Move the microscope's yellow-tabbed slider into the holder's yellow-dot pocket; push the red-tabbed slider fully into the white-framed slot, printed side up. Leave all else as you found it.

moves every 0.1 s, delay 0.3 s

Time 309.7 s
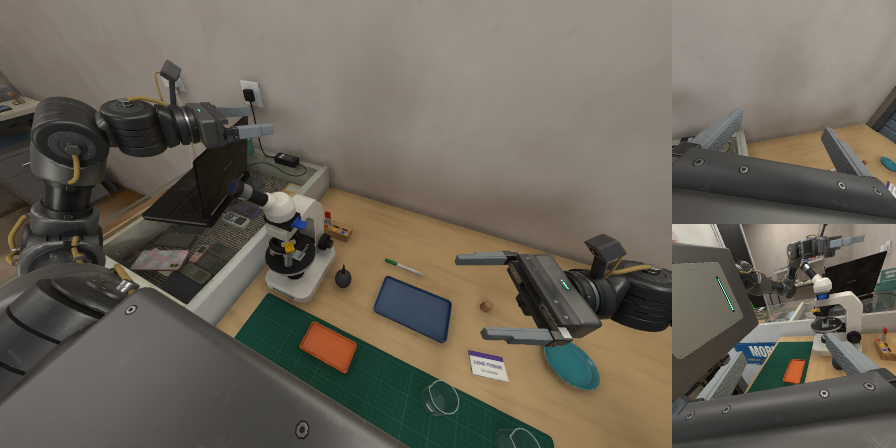C546 R552584290401512506507503600110e648593227 L458554378577516561562501421110e372589313 E526546

hold
R500498500 L500498500
R500494500e500494500 L500494500e500494500
R500488500e500488500 L500488500e500488500
R500483499e500482500 L500482500e500483500
R500478499e500479500 L500478499e500478500
R500473499e500476501 L500473499e499473501
R500473500e500476501 L500473500e499473501
R500475500e500476501 L500475500e499475501
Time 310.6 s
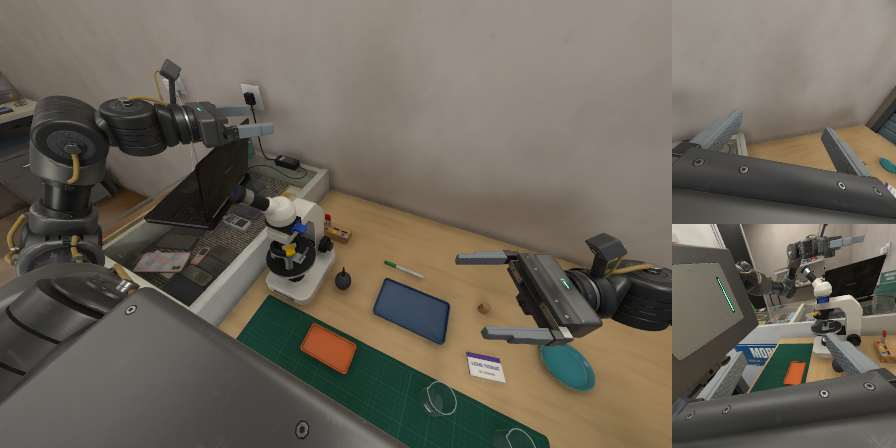C546 R552584290401512506507503600110e648591227 L458554378577516561562501421110e372587313 E526546

R500476500e500477500 L500476500e499476500
R500477500e500477500 L500477500e500477500
R500478500e500478500 L500478500e500478500
R500479500e500478500 L500479500e500480500
R500480500e500479500 L500480500e500481500
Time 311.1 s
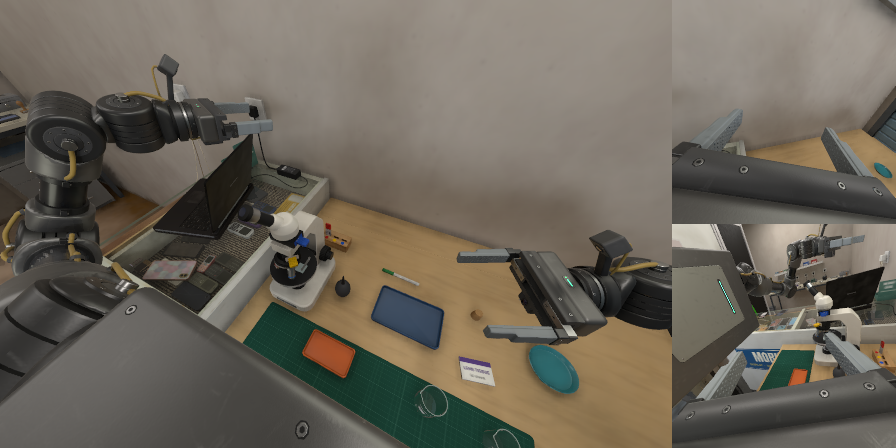C546 R552582290401512506507503600110e648591228 L458552378577516561562501421110e372586313 E526546

R500479500e500479500 L500479500e500480500
R500480500e500479500 L500480500e500480500
R500479499e500480500 L500479499e500479500
R500481499e500481500 L500481499e500481500
R500482500e500481500 L500481500e500482500
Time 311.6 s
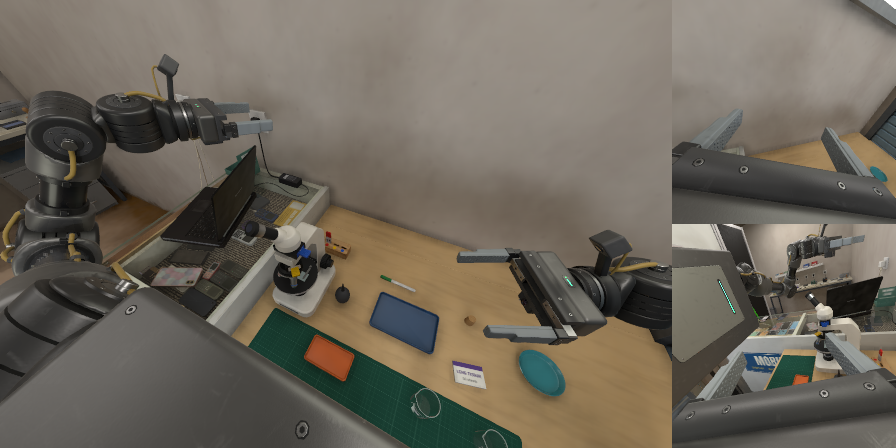C546 R552582290401512506507503600110e648591228 L458552378577516561562501421110e372586313 E526546

R500482500e500481500 L500482500e501482499
R500479500e499479500 L500479500e500480500
R500478500e500478500 L500478500e500478500
R500478500e500478500 L500478500e500478500
R500481500e500480499 L500482500e501482499
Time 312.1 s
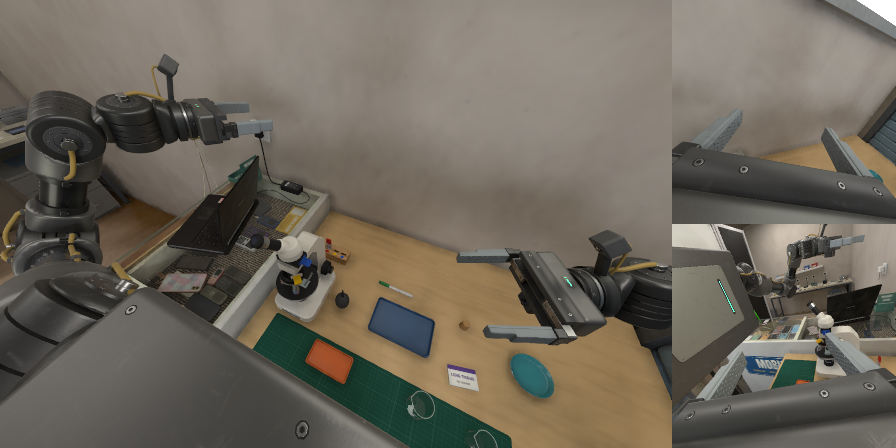C546 R552583290401512506507503600110e648591228 L458553378577516561562501421110e372586313 E526546

R500487500e499483498 L500487500e502488498
R500493500 L500493500
hold
hold
hold
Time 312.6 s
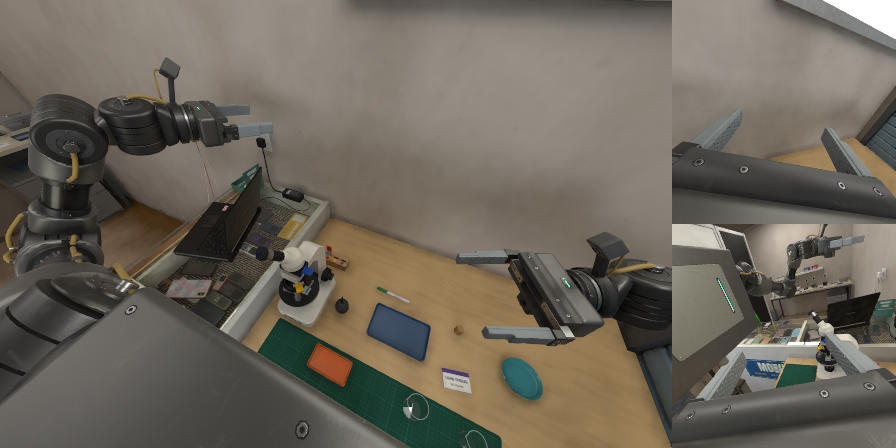C546 R552584290401512506507503600110e648592228 L458554378577516561562501421110e372589313 E526546

hold
hold
B495500500
B483500500
B467500500
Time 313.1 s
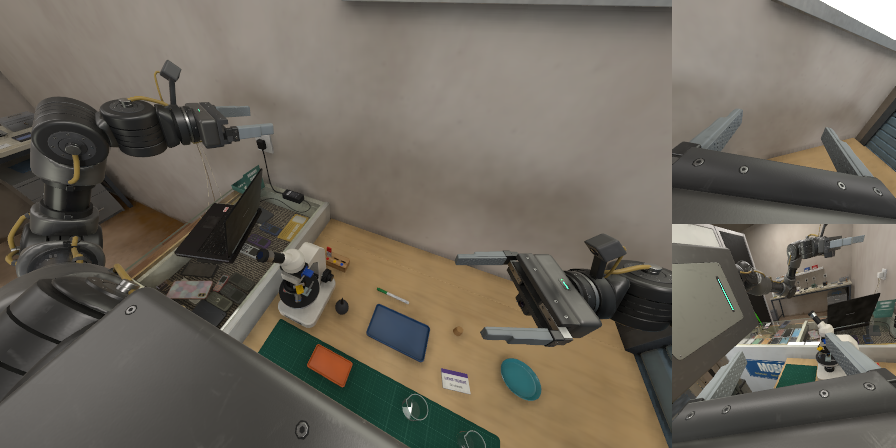C546 R552584290401512506507503600110e648593228 L458554378577516561562501421110e372589313 E526546

B455500500
B447500500
B445500500
B452500500
B462500500
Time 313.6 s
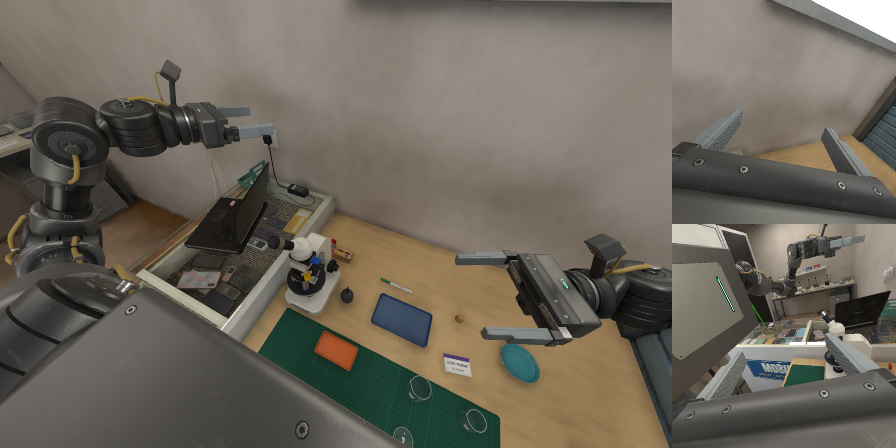C546 R552584290401512506507503600110e648593227 L458554378577516561562501421110e372589313 E526546

B478500500
R503502505 B492500502
B500500508
B501500518
B500500528
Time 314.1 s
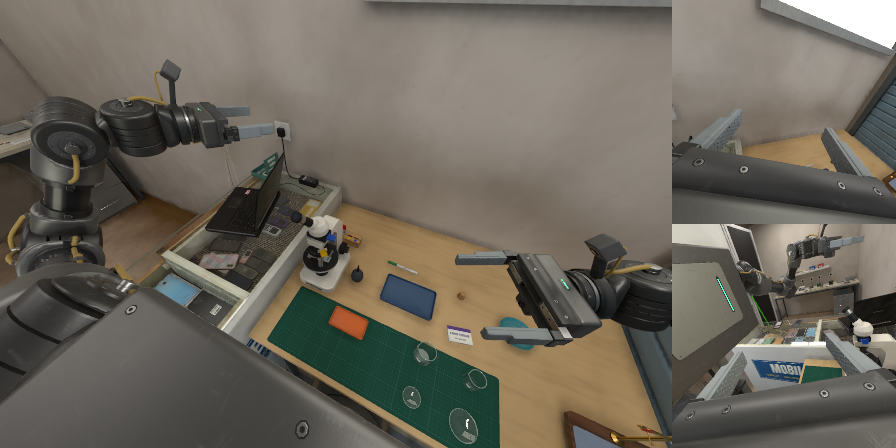C546 R552584291401512507507502600110e649593229 L458554378577515561562501422110e373589314 E526546

L496498497 B500500538
R496498497 B500500546
R498499500 L498500499 B500500554
B500500561
L501501501 B501500568
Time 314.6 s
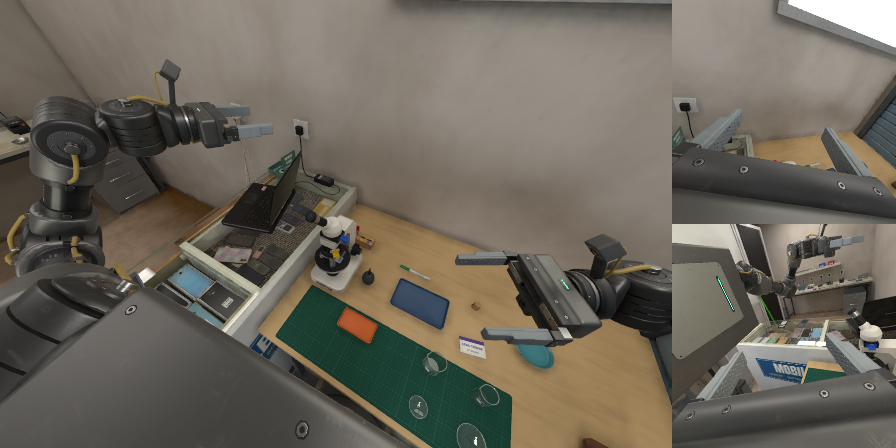C546 R552584290401512506507503600110e648593228 L458554378577516561562501422110e372589313 E526546

L499500500 B500500573
B500500578
R498499499 B500500581
B500500582
L500500500 B500500584
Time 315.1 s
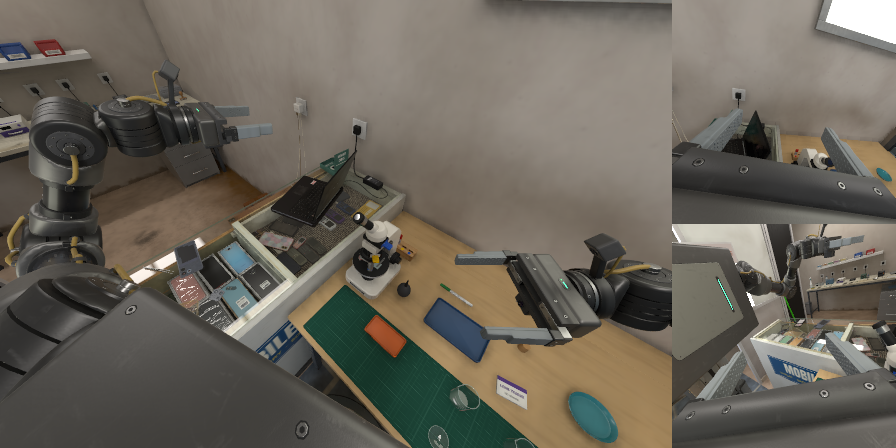C546 R552584290401512506507503600110e648593227 L457554378577516561562501421110e372589312 E526546

B500500582
B500500581
B500500577
B500500573
B500500566
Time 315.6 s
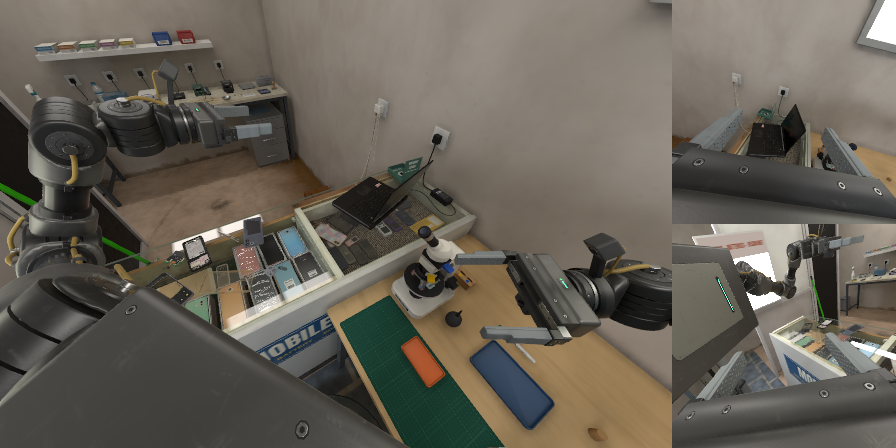C546 R552584291401512506507503600110e648593228 L457554378577516561562501421110e372589312 E526546

L502500499 B500500561
B500500554
R501500499 B500500545
L501499500 B500500537
B500500527
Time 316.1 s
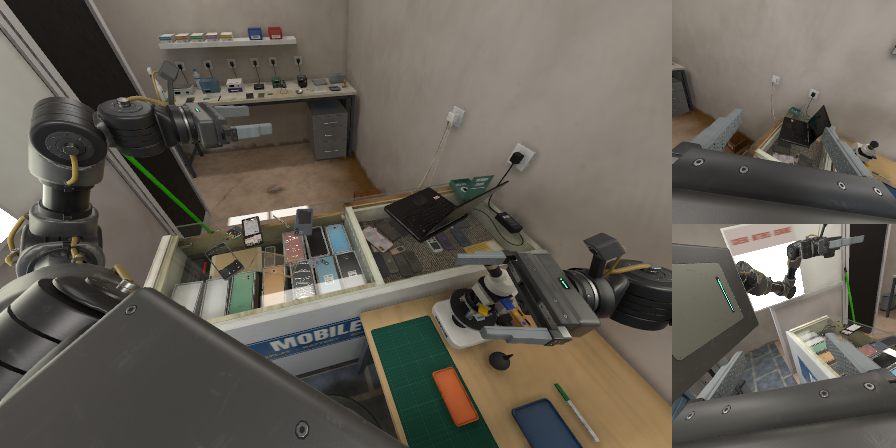C546 R552584291401512506507503600110e648593228 L458554378578516561562501421110e372590312 E526546

L502499500 B500500517
R502500499 L503500500 B500500508
hold
hold
hold
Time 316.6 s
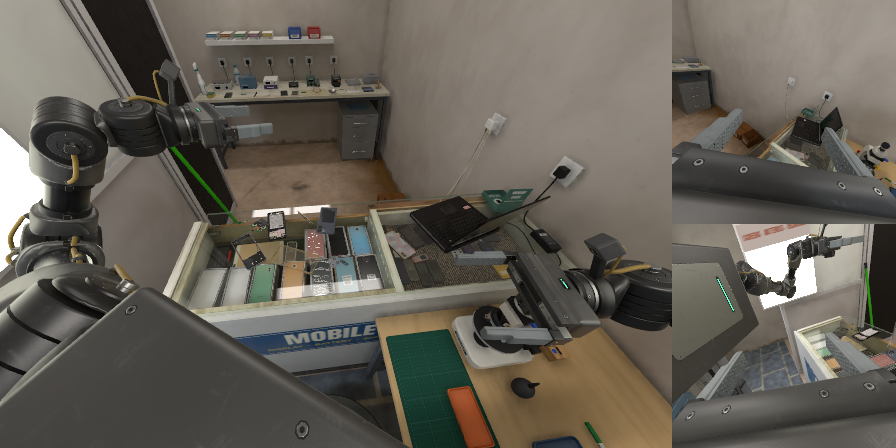C546 R552584290401512506507503600110e648593228 L458554378578516561562501421110e372589313 E526546

hold
E499500
E486500
E459501
E425502
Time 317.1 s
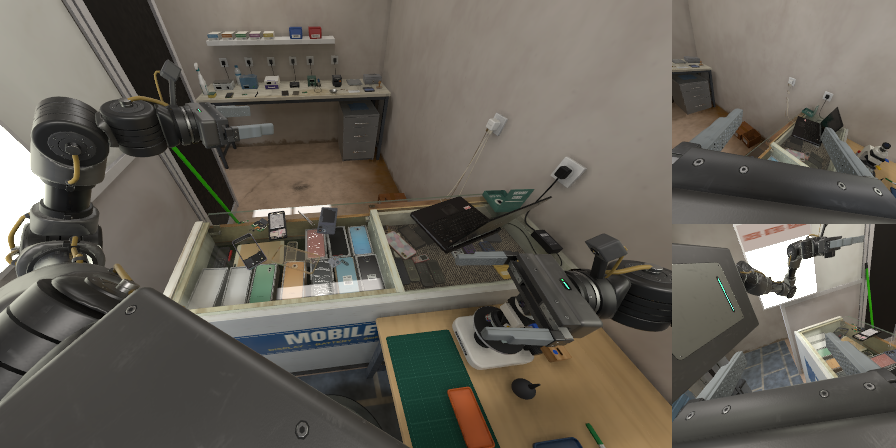C546 R552584290401512506507503600110e648593228 L458554378577516561562501422110e372589313 E526546

E393503
E370504
E360504
E363504
E380503
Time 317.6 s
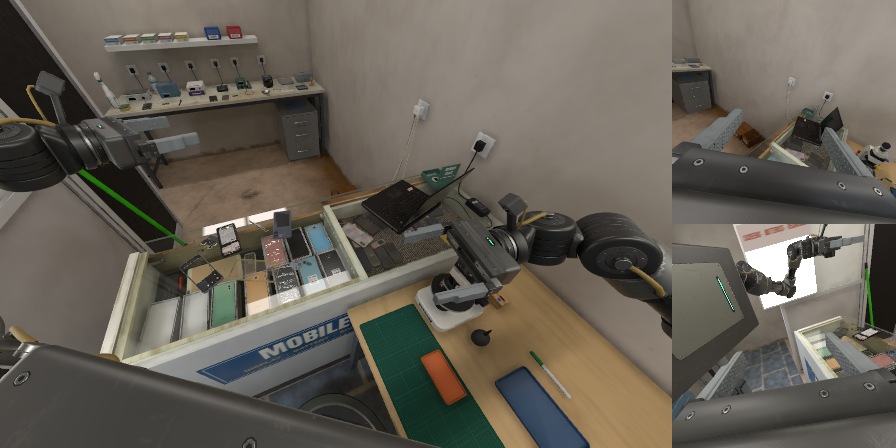C547 R525584305406512467468503595110e637592284 L404554349548516586588501452110e350589256 E503547

E408502
L500500499 E443501
hold
hold
hold
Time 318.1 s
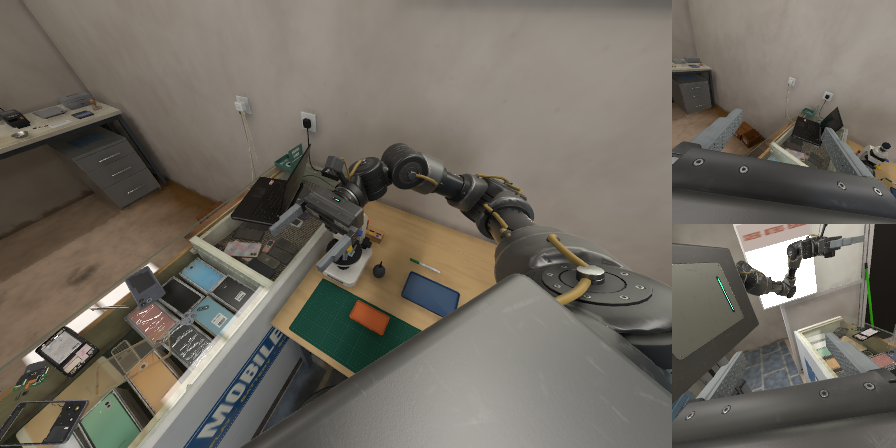C548 R478584305441512420420503560110e583592351 L353554274491516598600501509110e361589166 E469548

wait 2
L500500501
R501499499499500500497
R505497496497499500500
R511494492493497501500
R517490487488495501495
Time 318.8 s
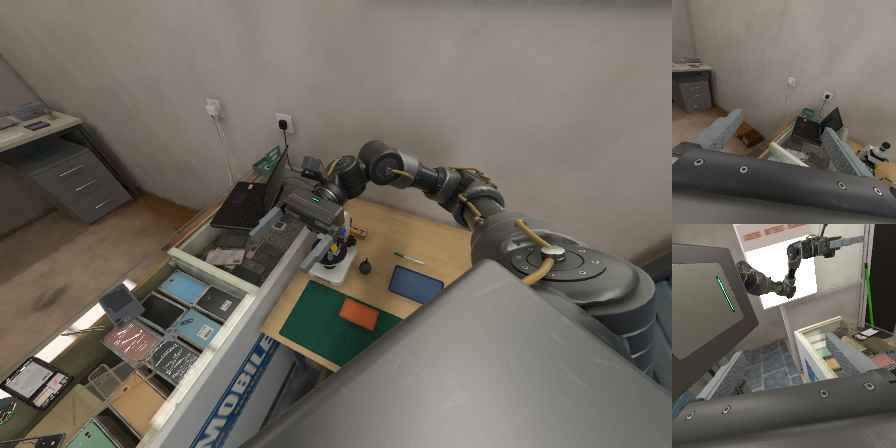C548 R475584304444512418418503557110e579592354 L352554268487516598599501513110e364589161 E467548

R522486484484494501489
R526484483482492501500
R528484483482491502495
R528484485482491502500
R527484486482491502494
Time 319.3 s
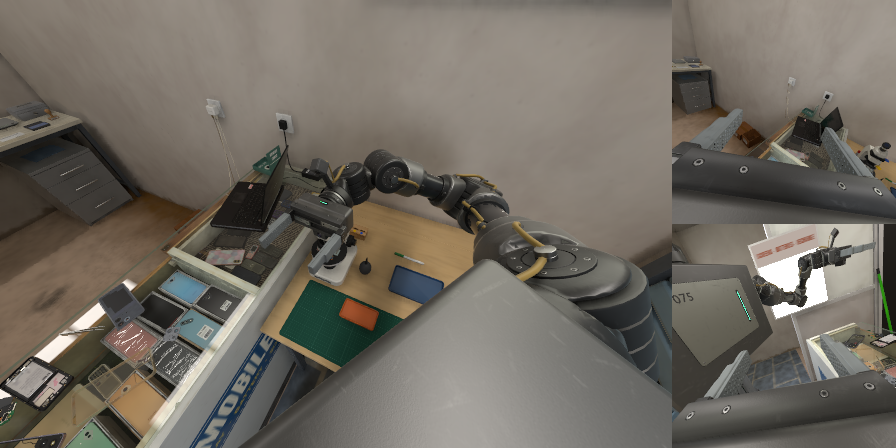C548 R483579298450496414414512550096e585598349 L352554268487516598599501513110e364589161 E467548

R528484488482490501500
R528484489482489502494
R527486491482489502500
R526486492482489502495
R525487494483489502500
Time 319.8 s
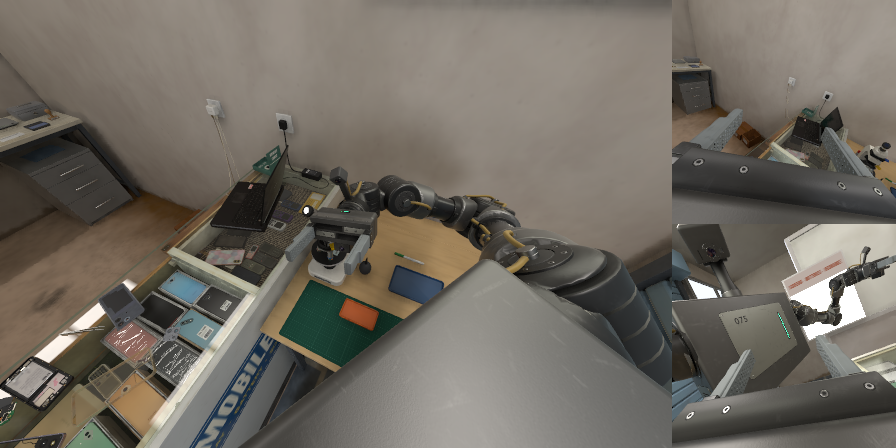C548 R497571292464468412407523530079e592606340 L352554268487516598599501513110e364589161 E467548

R524487495483489503494
R522489497483489503500
R521490498483489503494
R520491501483489504500
R519492502483489504495
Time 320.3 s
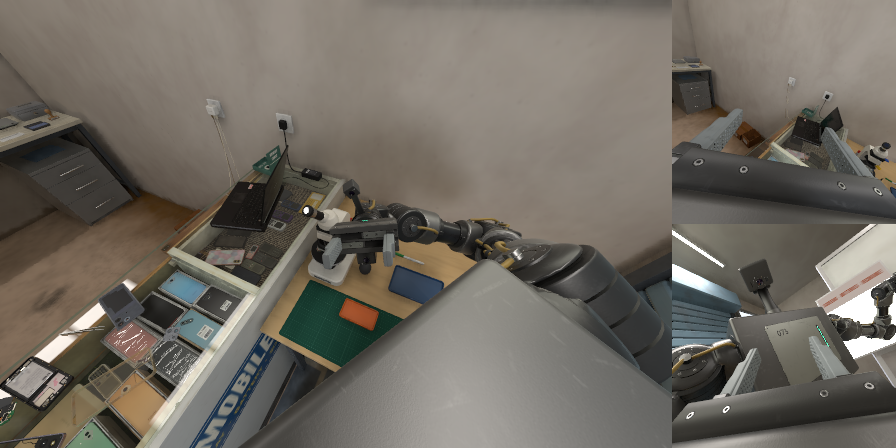C548 R510564288482441421403524504068e595617329 L352554268487516598599501513110e364589161 E467548

R517493503483489504500
R516494504483489504494
R514496506483490504500e492523469
R513498507483490504495
R512499509483490504500
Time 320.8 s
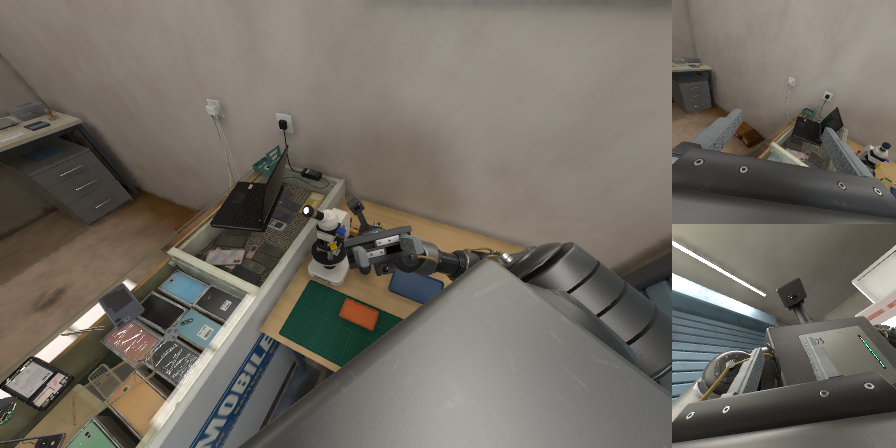C548 R520560289499420440404516479051e593630315 L352554268487516598599501513110e364589161 E467548

R511500510483489504494
R510502511483489504500
R509504512483490504495
R508507513482490504500
R507508514482490505495
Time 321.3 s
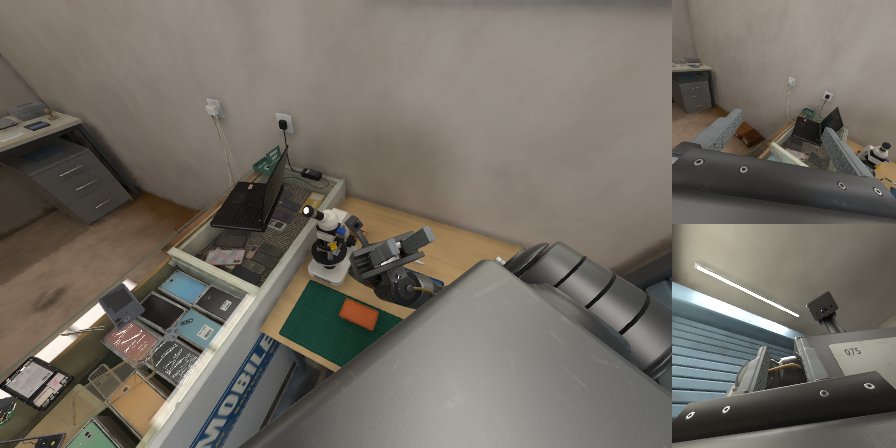C548 R526559294513406467409501459040e588640297 L352554268487516598599501513110e364589161 E467548

R506510515483490505500
R504512515484490505494
R503514516483489505500
R503516517483489505495
R502518518483490505500
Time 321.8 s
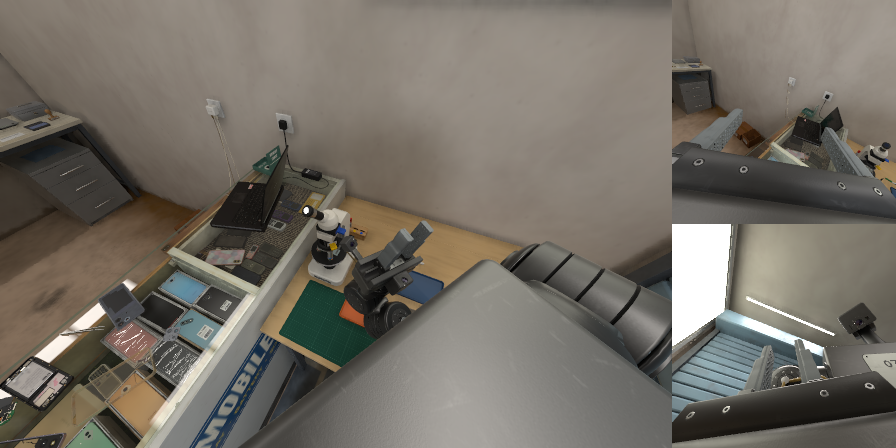C548 R530563301523403499418481446024e581647276 L352554268487516598599501513110e364589161 E467548

R501520518484490505500
R499522518483489505500
R498524519483489506500
R497526519484489506500
R497527519484490506500e489498479
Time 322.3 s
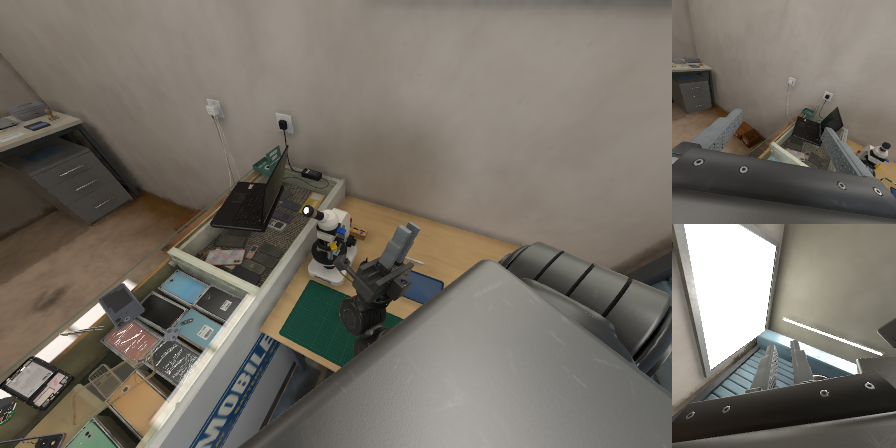C548 R530572310528409532431458441019e574648258 L352554268487516598599501513110e364589161 E467548

R495530520484490506500
R494532520484489507500
R492534521484489507500
R491535520484489507500
R490537520484489508500
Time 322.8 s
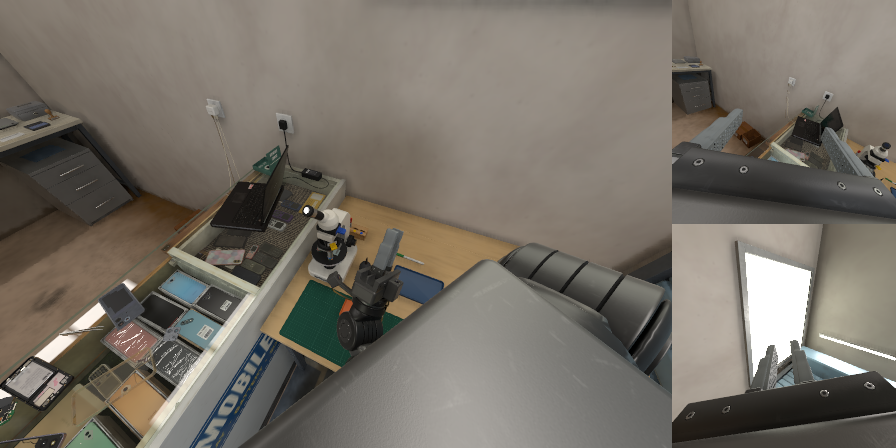C548 R528586319527425561447436445019e568647247 L352554268487516598599501513110e364589161 E467548

R489538520485489508500
R487540520485490508500
R486542519484490508500
R484544518484490508500e494500499
R483545518484490508500
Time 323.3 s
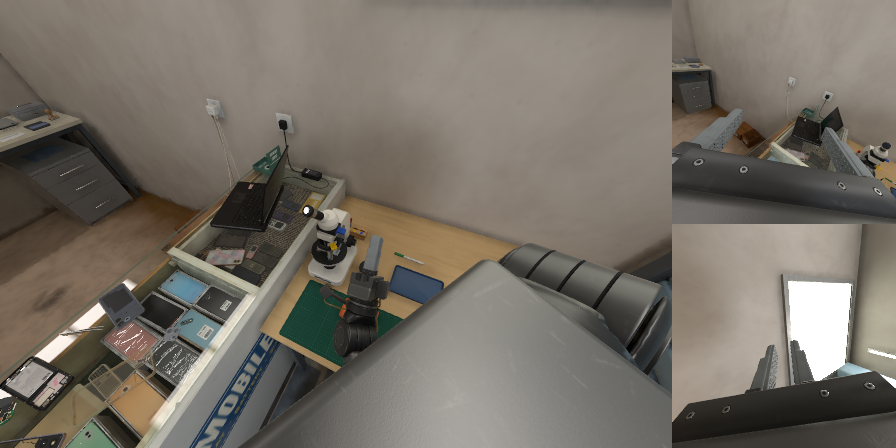C548 R523605330522448583467416456019e564646241 L352554268487516598599501513110e364589161 E467548

R483545517484491509500
R482546515484491509500
R483543512485492508500
R484540510486494508500
R486534508488495507500
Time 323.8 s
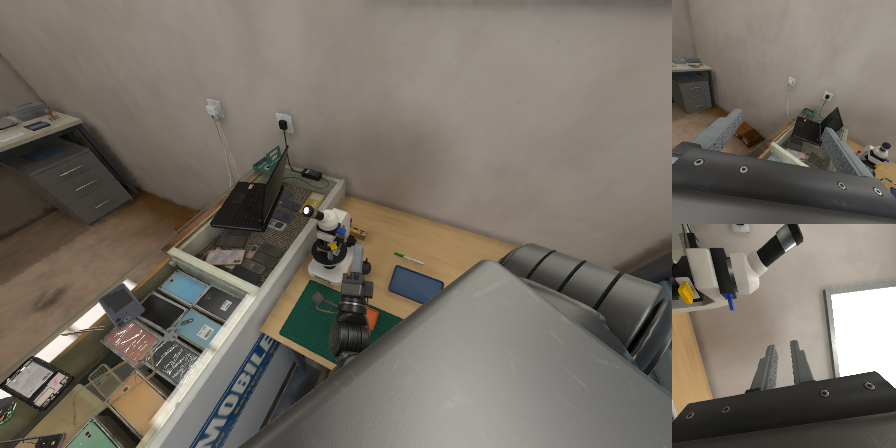C548 R514628339512475596486404477019e560646241 L352554268487516598599501513110e364589161 E467548

R489527506490496505500
R492519504492497503500
R495513503495498502500
hold
hold
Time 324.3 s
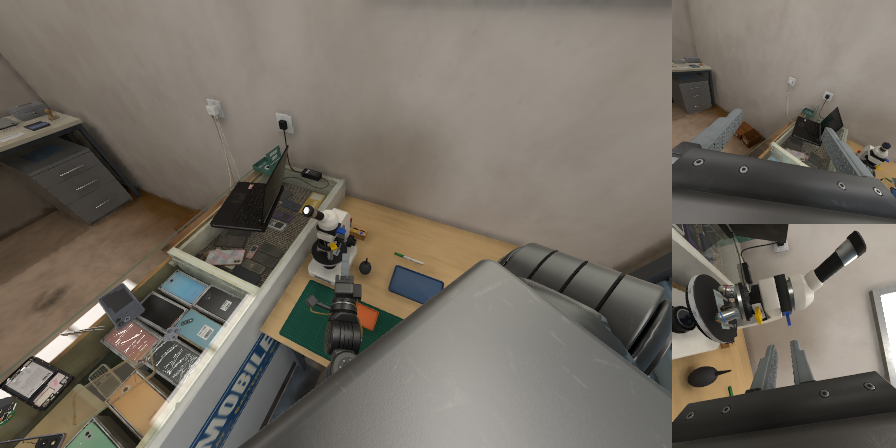C548 R507645343505497600498400497019e556647241 L352554268487516598599501513110e364589161 E467548

hold
R500500500
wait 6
R496503509499501500496e494503510
R491507517
R489508523
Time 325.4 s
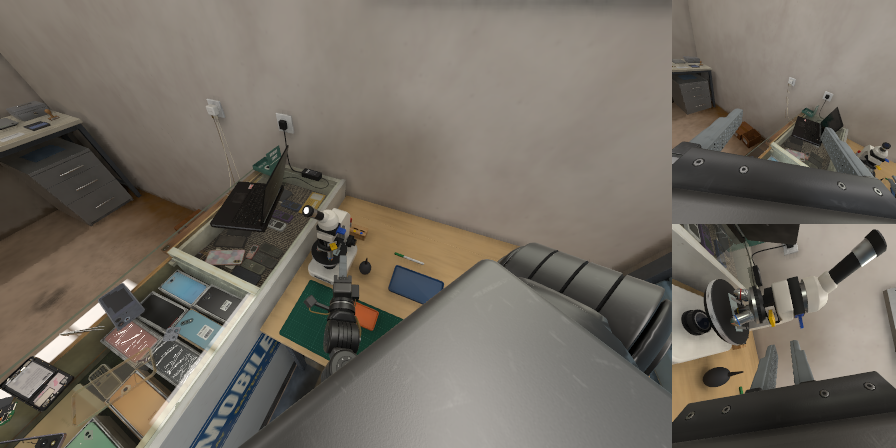C548 R506648343503500600500400500019e556647242 L352554268487516598599501513110e364589161 E467548

R489508523
R491504521
R493502518500500501500
R495500514
R496500511
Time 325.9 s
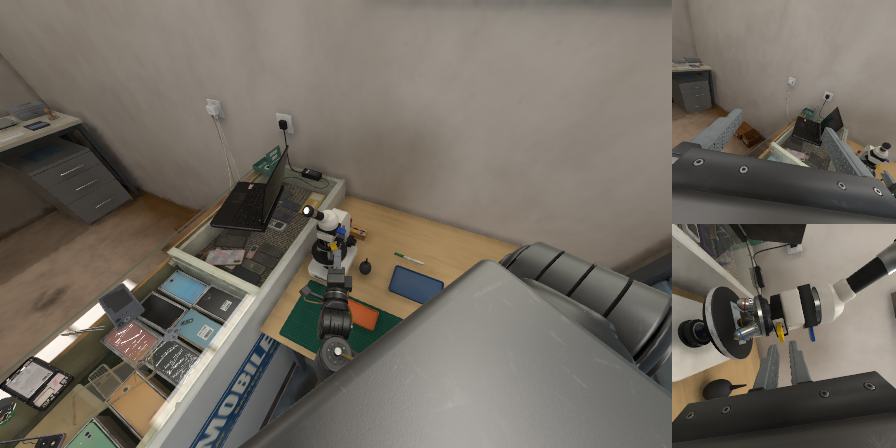C548 R501651353505500600500400500015e550649250 L352554268487516598599501513110e364589161 E467548

R498500506
hold
hold
R500500500500500500485
hold
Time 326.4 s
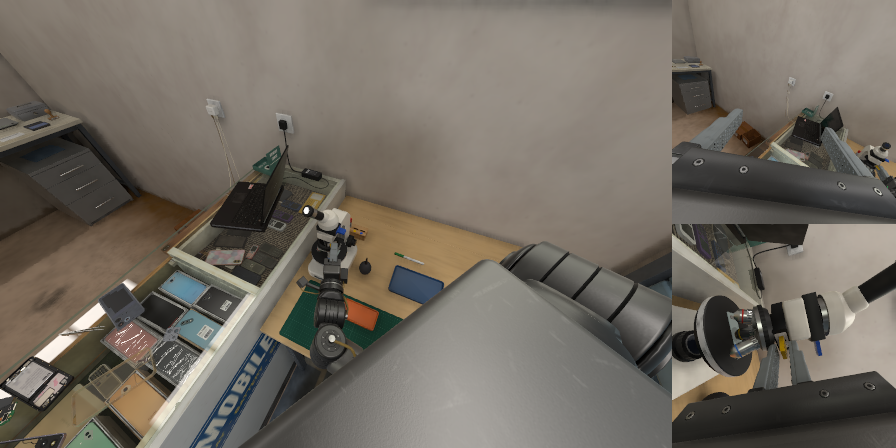C548 R500651358505500600500400500015e547650254 L352554268487516598599501513110e364589161 E467548

hold
hold
hold
hold
hold
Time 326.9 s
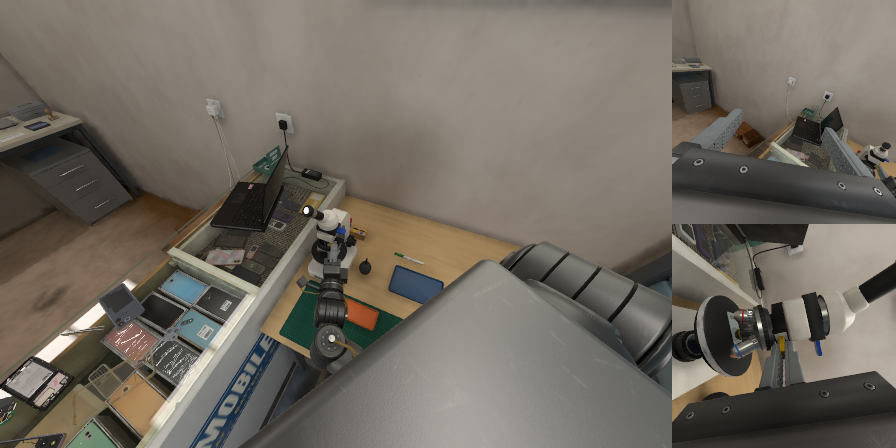C548 R499651358505500600500400500005e547650254 L352554268487516598599501513110e364589161 E467548

hold
R504500492
R507500483
R509500475
R510499472
R510499472e514496480
R509500475
R507500482
R505500488
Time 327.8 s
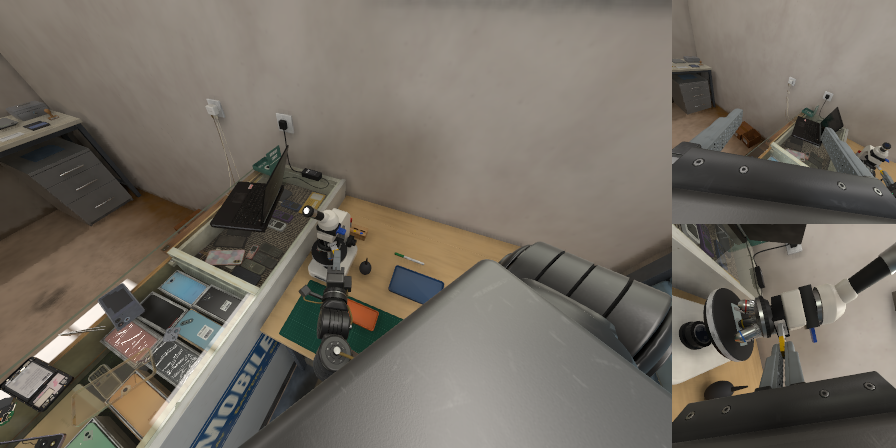C548 R503651349505501600500400501005e552648245 L352554268487516598599501513110e364589161 E467548

hold
R501500498
hold
hold
hold
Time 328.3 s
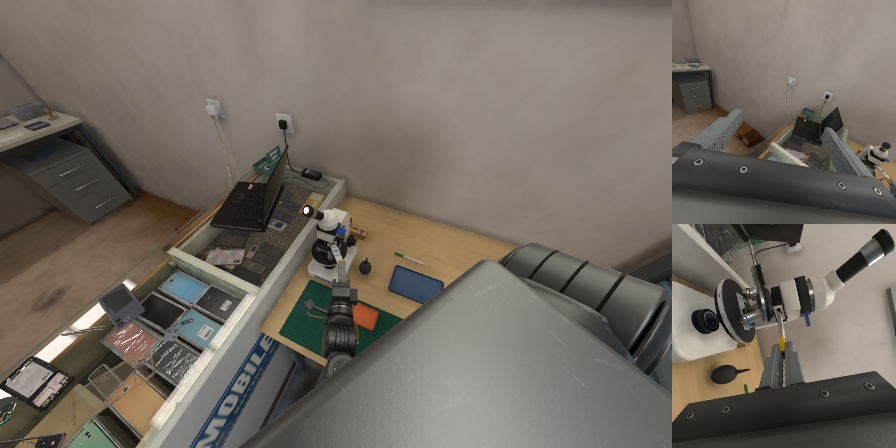C548 R506651342504500600500400500005e555647241 L352554268487516598599501513110e364589161 E467548

R506501493500499499500
R514502488500498497500
R525504497501495492500
R534506512501492488500
R539508523501489485500 L502499500
R539509526501489484500e566491532
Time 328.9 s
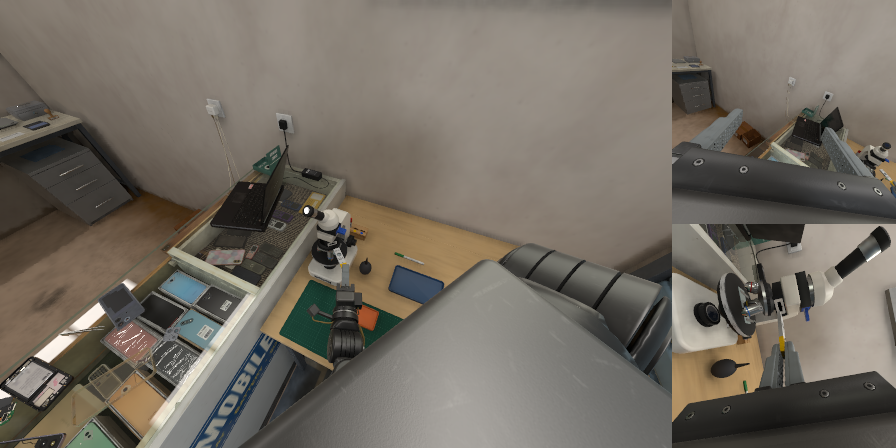C548 R511652339501500600495400500005e563646240 L352554268487516598599501513110e364589161 E467548

R537508526501489484500 L501500502
R533507526501489484500
R529506527501489483500
R526506528501489483500
R522505530501488484500 L500500499
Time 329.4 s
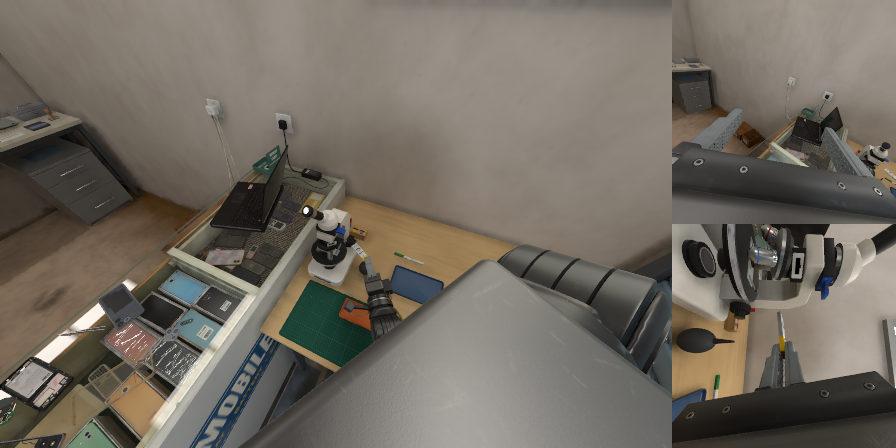C548 R529656352482500598469405494005e594641255 L352554268487516598599501513110e364589161 E467548

R519504531500488485500 L500500500
R515502532500488485500
R511501531501488484500
R508500532501488484500
R506500532500488484500
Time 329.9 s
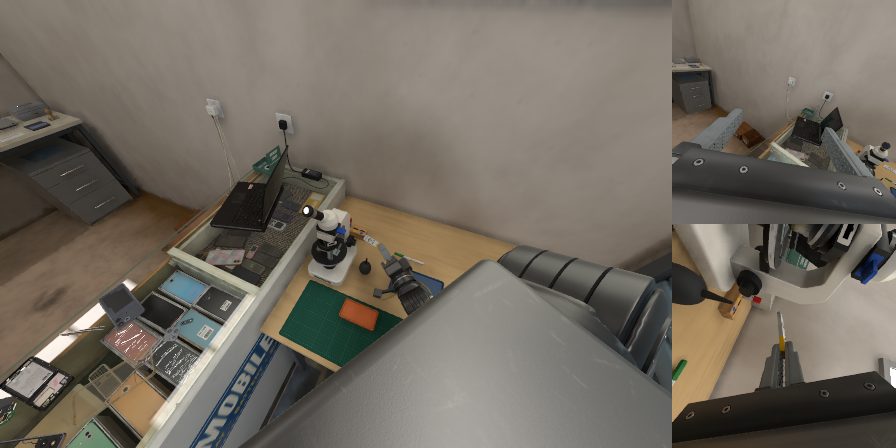C548 R540658367463506593445418483005e615628275 L352554268487516598599501513110e364589161 E467548

R505500532500488485500e517469545
R503499533500488485500
R501500532500487484500
R500500530499487484500
R500499529499488485500
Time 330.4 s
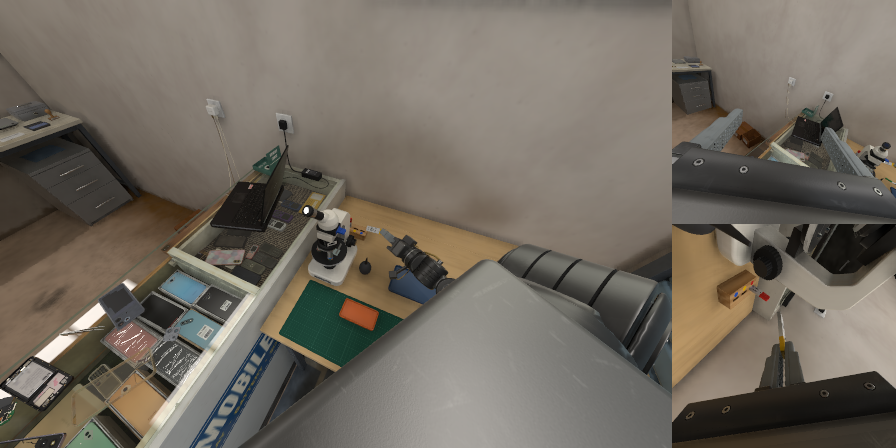C548 R543658384447517583430436469005e624613297 L352554268487516598599501513110e364589161 E467548

R500499528499488485500
R500500526499487484500
R500501524498487484500
R499502523498488484500
R499503521497488485500
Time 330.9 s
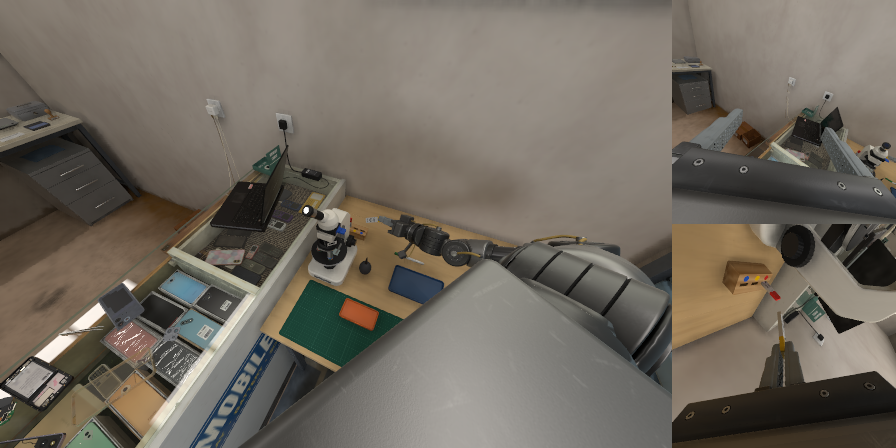C548 R542658399437534570424456452005e625600314 L352554268487516598599501513110e364589161 E467548

R499503519497488485500 L500500500
R498504516497488484500
R496505515497488484500
R495506514497488484500
R494508512496488484500
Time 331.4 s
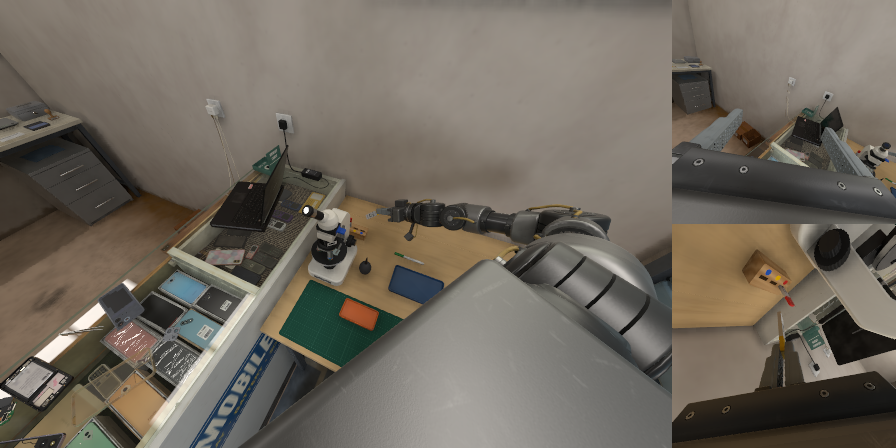C548 R542660409435554554426474438005e620593326 L352554268487516598599501513110e364589161 E467548

R492509510496488484500
R489509509496488485500 L500500499
R487510508496487485500
R486511507496487485500
R485511506496488485500
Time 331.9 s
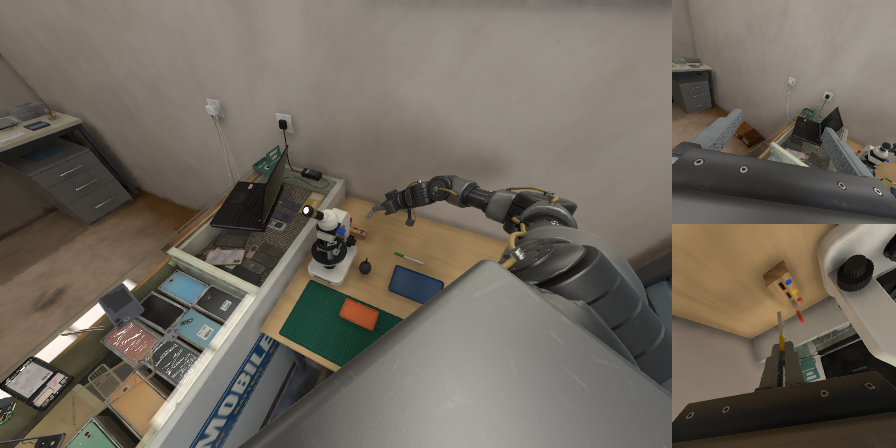C548 R538664415443573537436489424005e608593338 L352554268487516598599501513110e364589161 E467548

R484510505496489485500
R485509504496490487500
R489507503497492490500 L500500500
R491506503498493492500
R494504502499495494500
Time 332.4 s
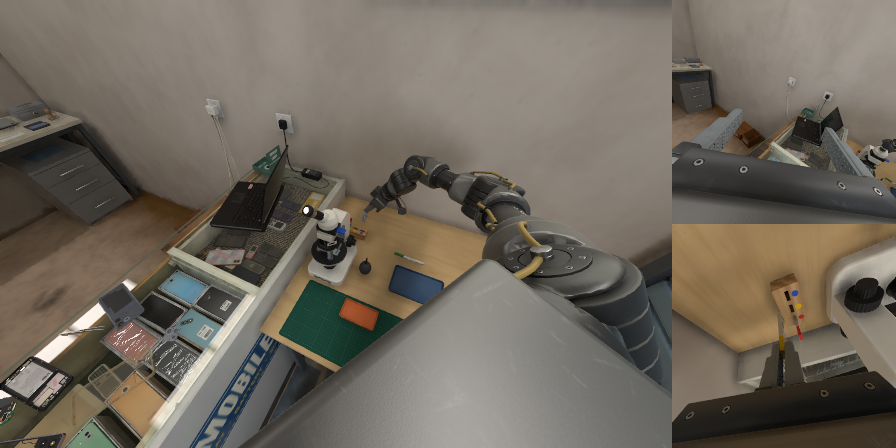C548 R531669418457588521452498412005e588592351 L352554268487516598599501513110e364589161 E467548

R495502501499497496500
hold
hold
hold
hold
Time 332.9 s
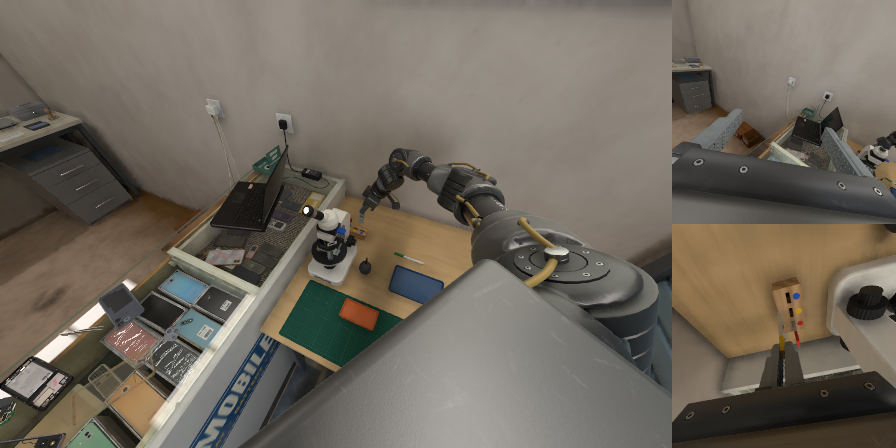C548 R527671419464592516459499409005e578591355 L352554268487516598599501513110e364589161 E467548

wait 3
R500500500
R499500500
R494502496
R488505493500499499500
R486507491
R487508493
R492508495
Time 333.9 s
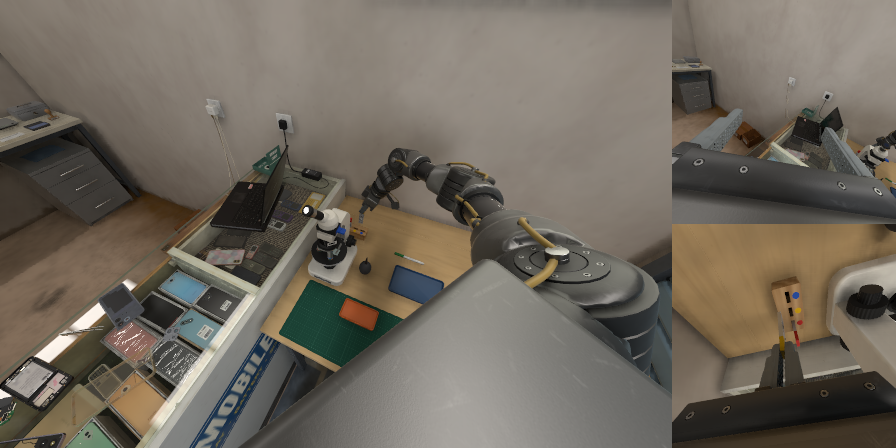C548 R526672418464592516459499409005e577592355 L352554268487516598599501513110e364589161 E467548

R497508498
R501505500
R501502500
hold
hold
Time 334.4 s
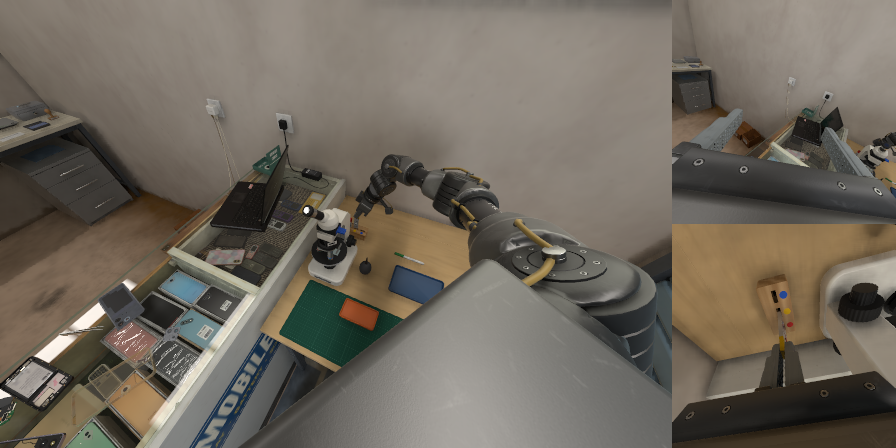C548 R522676415464592515460500409005e575594354 L352554268487516598599501513110e364589161 E467548

hold
R500500500
hold
R499500500
hold
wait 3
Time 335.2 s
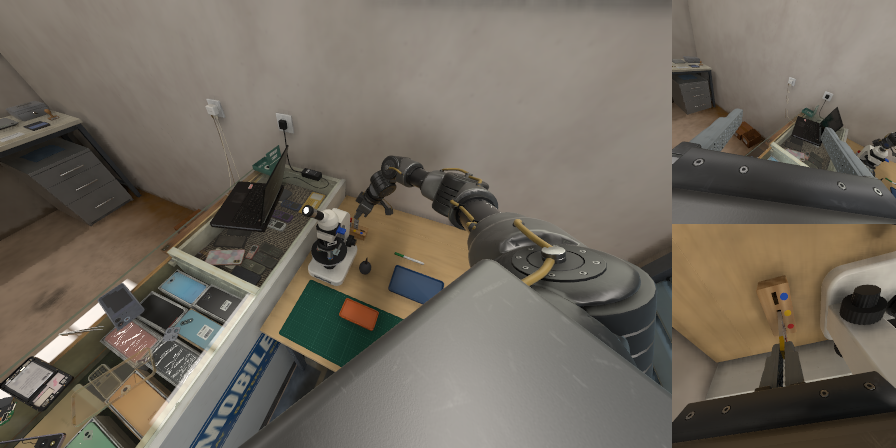C548 R522676415464592516460500409005e575594354 L352554268487516598599501513110e364589161 E467548

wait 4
R501502500
R501505500501500500500
R501507500
R500506500
R500504499
hold
hold
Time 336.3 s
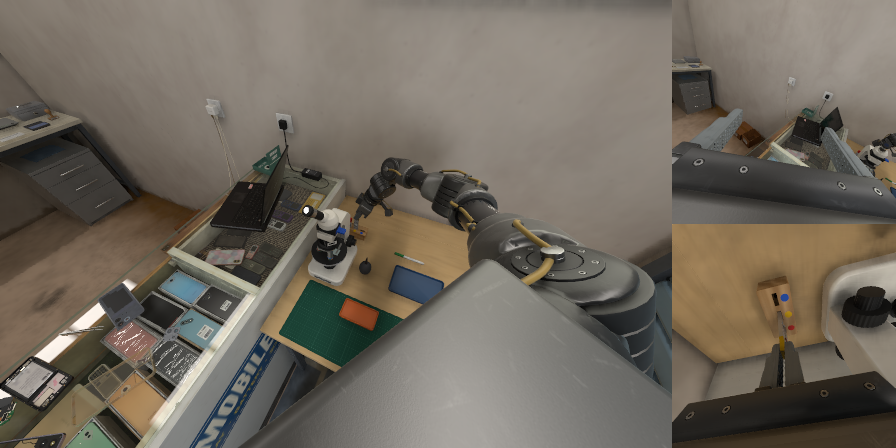C548 R522678416464592516460501408005e575595354 L352554268487516598599501513110e364589161 E467548

hold
R501505500
R501510500
R500512500
R500510500
R500508500
